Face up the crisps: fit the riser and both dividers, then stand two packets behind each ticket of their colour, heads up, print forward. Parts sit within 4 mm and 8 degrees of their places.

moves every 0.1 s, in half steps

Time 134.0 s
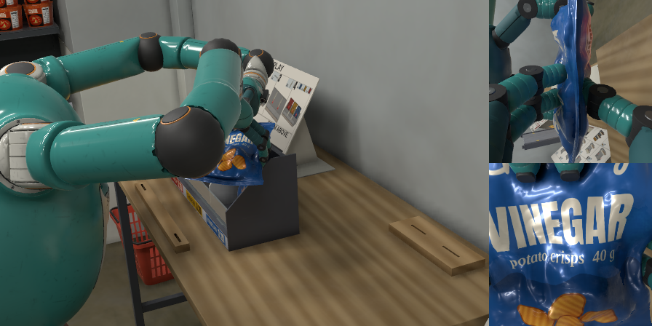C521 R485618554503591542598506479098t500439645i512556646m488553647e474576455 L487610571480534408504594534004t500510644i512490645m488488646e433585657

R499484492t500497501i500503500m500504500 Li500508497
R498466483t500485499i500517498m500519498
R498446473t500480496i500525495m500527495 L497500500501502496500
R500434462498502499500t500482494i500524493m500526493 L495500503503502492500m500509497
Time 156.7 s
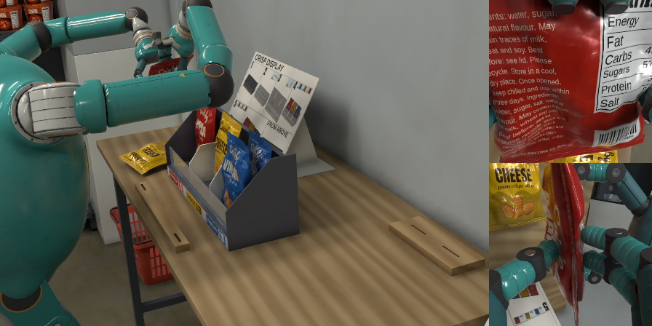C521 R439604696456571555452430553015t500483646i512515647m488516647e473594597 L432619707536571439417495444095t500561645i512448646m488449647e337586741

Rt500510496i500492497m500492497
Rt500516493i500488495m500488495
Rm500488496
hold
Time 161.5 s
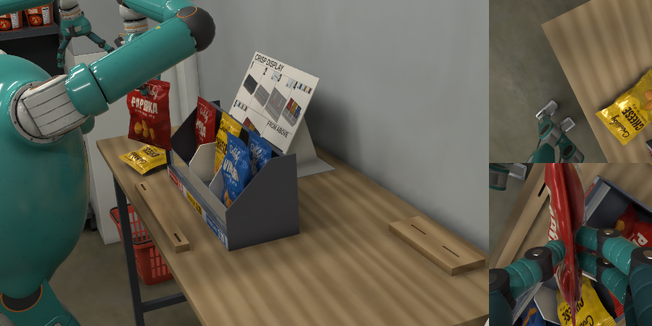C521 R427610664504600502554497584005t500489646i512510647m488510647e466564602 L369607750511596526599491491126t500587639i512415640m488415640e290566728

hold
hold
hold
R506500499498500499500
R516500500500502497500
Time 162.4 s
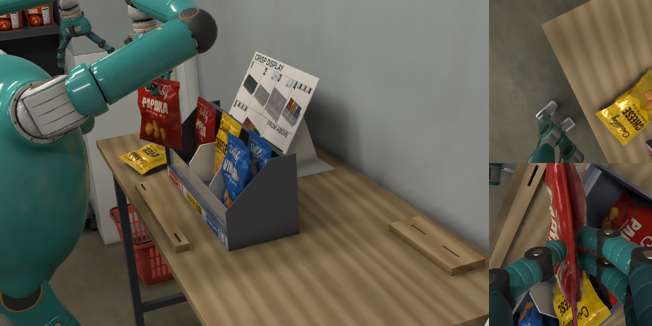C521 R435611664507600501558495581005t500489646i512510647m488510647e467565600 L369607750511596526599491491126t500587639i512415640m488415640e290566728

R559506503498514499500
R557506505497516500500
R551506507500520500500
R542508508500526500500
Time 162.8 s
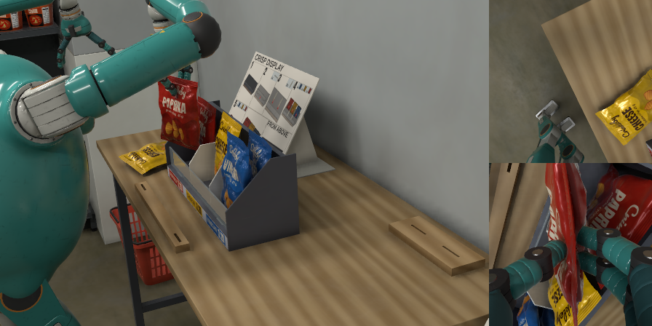C521 R447612665507600499567496574005t500489646i512510647m488510647e469566597 L369607750511596526599491491126t500587639i512415640m488415640e290566728

R531514506497530500500e500498503
R521518509496530499500
R513522510496532502500
R503526510496530502500
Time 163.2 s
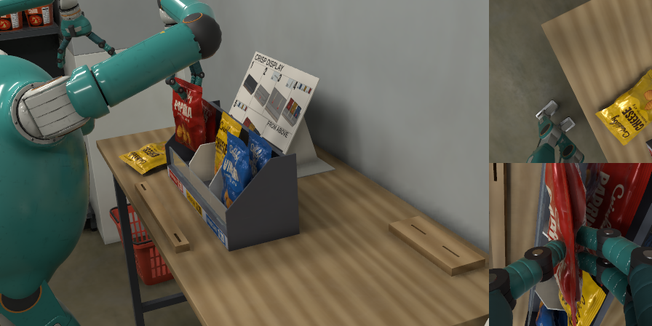C521 R452616667505600495582499557005t500489646i512510647m488510647e469567599 L369607750511596526599491491126t500587639i512415640m488415640e290566728

R500536510495528503500
R498540509493524505500
R501540508492518507500
R502540507493514509500
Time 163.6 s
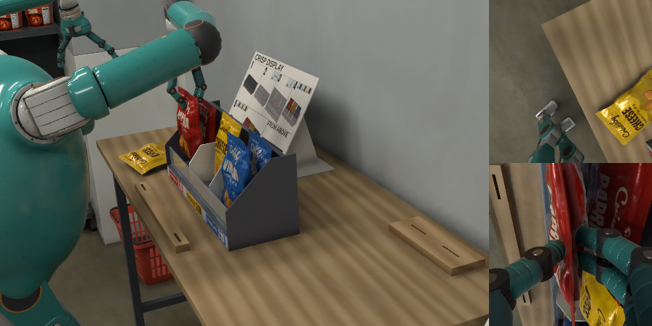C521 R452624669500599489591504541005t500489646i512510647m488510647e468572602 L369607750511596526599491491126t500587639i512415640m488415640e290566728

R505536507493510509500
R507532508494506511500
R507522508495504509500
R508516506495502506500
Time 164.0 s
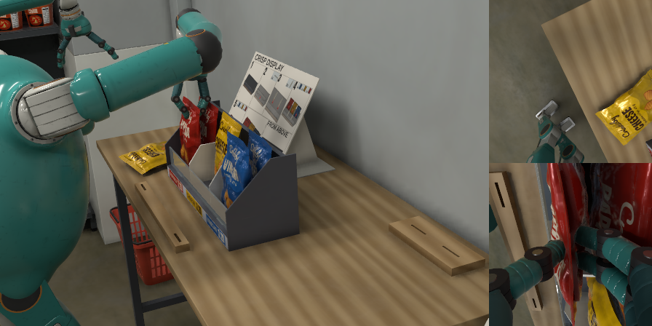C521 R453631670492598485593513535004t500489646i512510647m488510647e468577605 L369607750511596526599491491126t500587639i512415640m488415640e290566728

R509510505496500505500
R508506503498500503500
R504502501499500502500
hold
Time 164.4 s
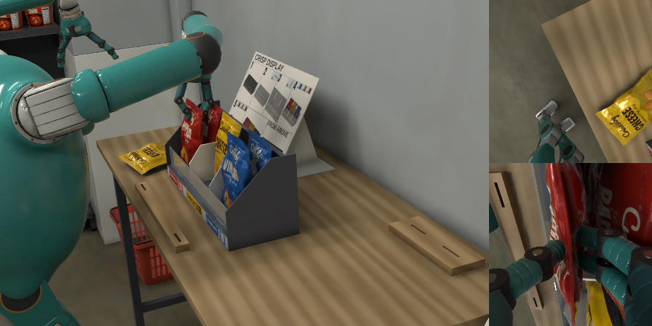C521 R454633671489598482592516534004t500489646i512510647m488510647e467578607 L369607750511596526599491491126t500587639i512415640m488415640e290566728

hold
hold
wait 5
R500498500t500500499i500500499m500499499
R500496500t500495500i500505500m500505500
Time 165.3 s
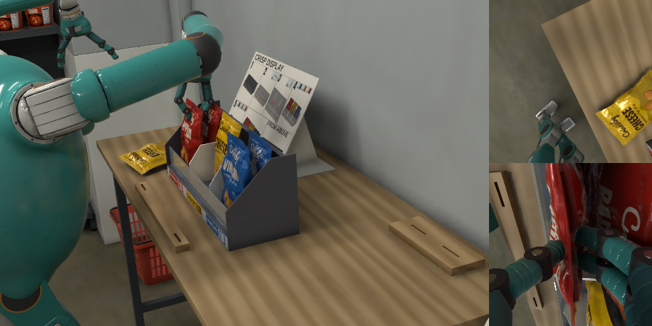C521 R454632671489598483592516535005t500488646i512510647m488510647e467578607 L369607750511596526599491491126t500587639i512415640m488415640e290566728

Rt500490500i500511500m500511500
R500496500t500489500i500512500m500512500
R502484501
R502466501
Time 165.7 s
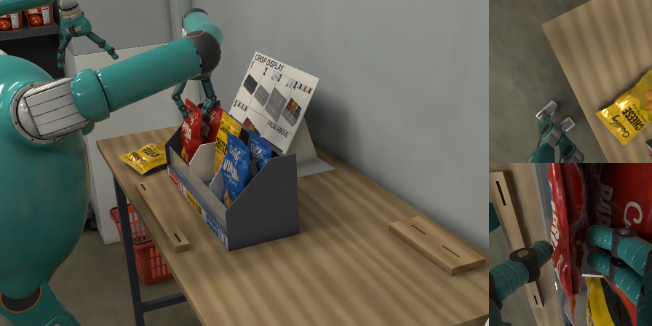C521 R455630671489598483592516534028t500477646i512522647m488522647e467578607 L369607750511596526599491491126t500587639i512415640m488415640e290566728

R502450501
R502444501e486458502
R504450501e483452502
R502460501e488464503
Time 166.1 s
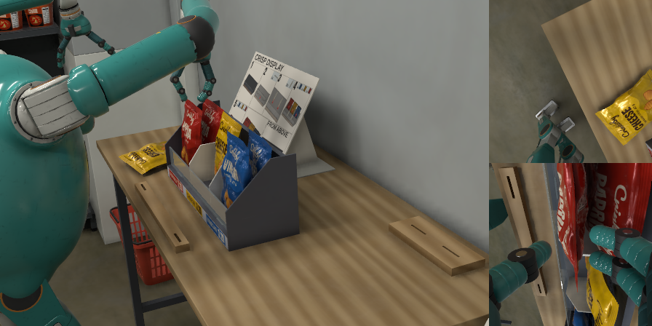C521 R455618671489598483592516535030t500476646i512523647m488523647e465569607 L368606750511596526599491491126t500587639i512415640m488415640e290566727

R500482500e496486502
hold
hold
hold
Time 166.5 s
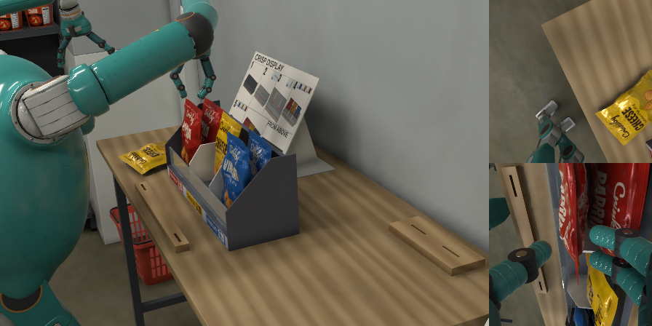C521 R455617671489598483592516535030t500476646i512523647m488523647e464568607 L369607750511596526599491491126t500587639i512415640m488415640e290566728

L515508491499506502500
L534520483498514506500
L553530475495520509500
L565536470495524509500e566498527
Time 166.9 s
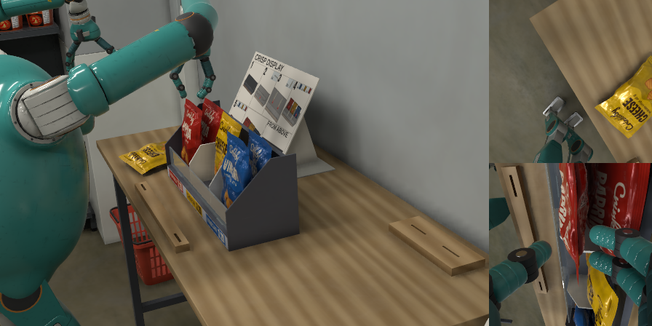C521 R455617671489598482592516535030t500476646i512523647m488523647e464568607 L377611746509597522598495480126t500587639i512415640m488415640e297566731

L577544461493530509500e580498528
L586546456493534509500e593502528
L590552454491536511500
L590550457493536509500
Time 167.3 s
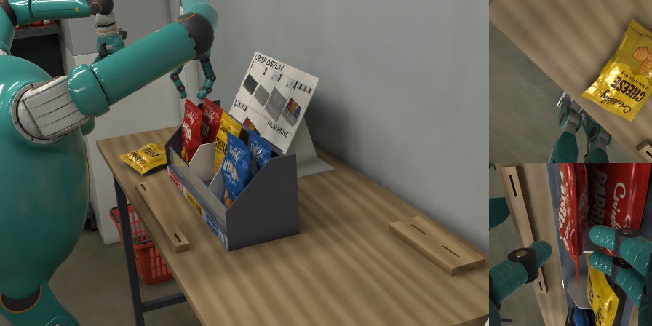C521 R455617671489598482592516535030t500476646i512523647m488523647e464568607 L396622736506599514590501456126t500587639i512415640m488415640e316567737

L590550457491536508500
R500500500 L589552456491536508500
L590552454489536507500
L588550457491534505500
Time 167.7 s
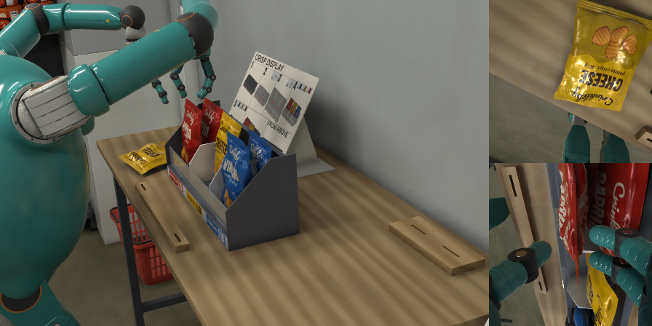C521 R455617671489598482592516535030t500476646i512523647m488523647e464568607 L416633727502600506575502433126t500587639i512415640m488415640e339573739

L578544462492530504500
L567538467492526504500
L551526474493520502500e554514484
L535520482497514500500
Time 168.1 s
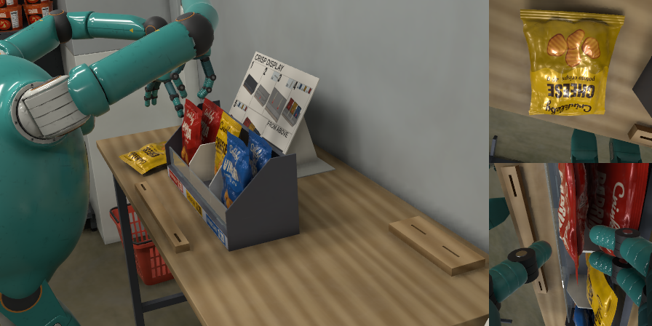C521 R455617671489598483592516535030t500476646i512523647m488523647e464568607 L429640720500600500561500421126t500587639i512415640m488415640e356578736

L517510491498508499500
L505506497
hold
hold
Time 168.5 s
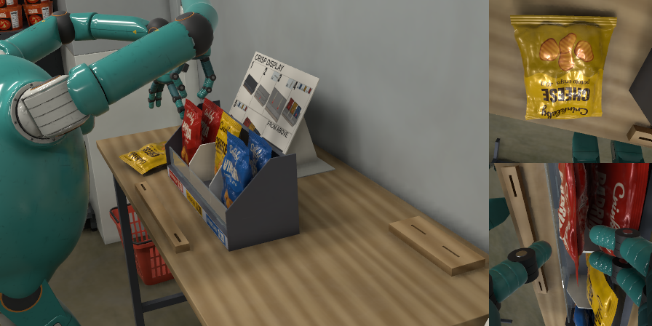C521 R455617671489598483592516535030t500476646i512523647m488523647e464568607 L430642720500600500559500420126t500587639i512415640m488415640e358579735

L491520495
L482544488
L472568483
L468578482
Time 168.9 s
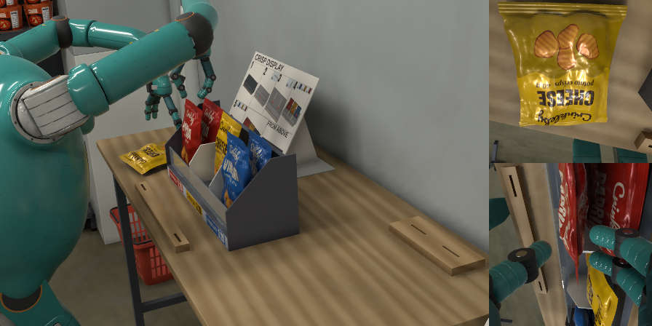C521 R455617671489598483592516535030t500476646i512523647m488523647e464568607 L426652717500600500560500420126t500587639i512415640m488415640e356583736

L471584482
L478580485
L487572490
L495560496
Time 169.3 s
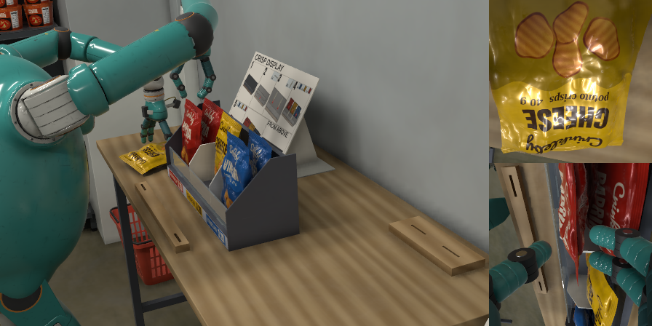C521 R455617671489598483592516535030t500476646i512523647m488523647e464568607 L422669714500600500560500420126t500587639i512415640m488415640e354591738

L498552499
L500544500e507516498
L500526500
hold
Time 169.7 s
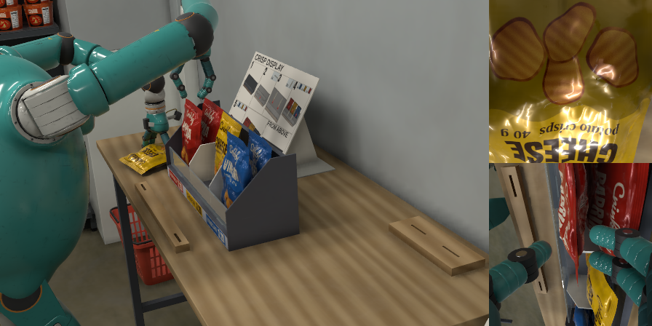C521 R455617671489598483592516535030t500476646i512523647m488523647e464568607 L422677714500600500560500420126t500587639i512415640m488415640e356595737

hold
hold
hold
R500498500503504502500t500497500i500503500m500503500 Lt500494503i500502502m500503502
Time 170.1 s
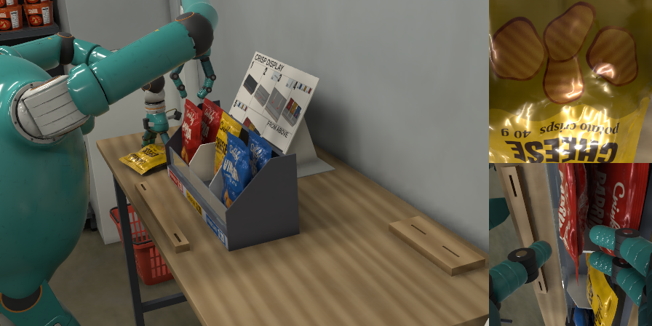C521 R455617671489598483592516534030t500476646i512523647m488523647e464568607 L422676714500600500560500420126t500587639i512415640m488415640e356595737

R498494499508508503500t500488500i500511500m500511500 Lt500486507i500511507m500511507
R498492499509510502500t500485500i500514500m500515500 Lm500511507
R497492500509510502500 Lt500491504i500513505m500512505
R497492500510512503500 Lt500493502i500514503m500514503
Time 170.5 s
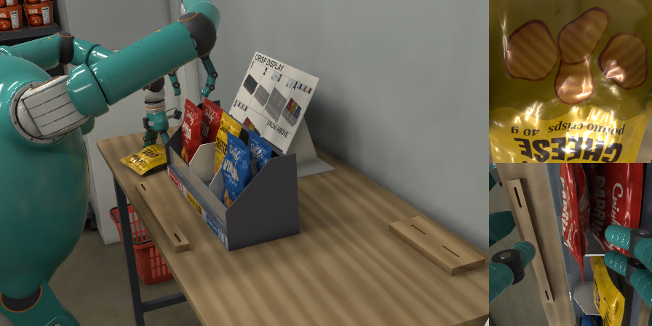C521 R455615671486599490595516528057t500462646i512536647m488537647e466567604 L422676714500600501560500420126t500575645i512425645m488425645e356595737

R497492500513514506500i500503500 Lm500513502
R497492500515516507500 L498506499t500495501i500514501m500512501
R496490502515516507500 Lt500493501i500507501m500507501
R496490502517518508500 Lt500488501i500507501m500508501
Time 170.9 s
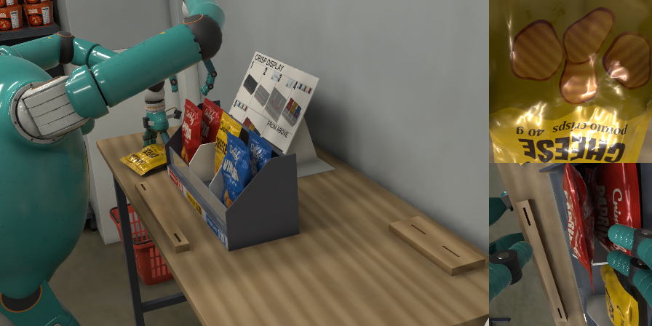C521 R453613672481598503597518519060t500461646i512538647m488538647e469568598 L422676714500600501560501420122t500572645i512433646m488432646e356594737

R496490502517518508500 Lt500488501i500508501m500508501
R496490502518520509500 L498506499
R494488501520522511500 L498502499t500496501m500507501
R496488499520522513500 L500490500t500496501
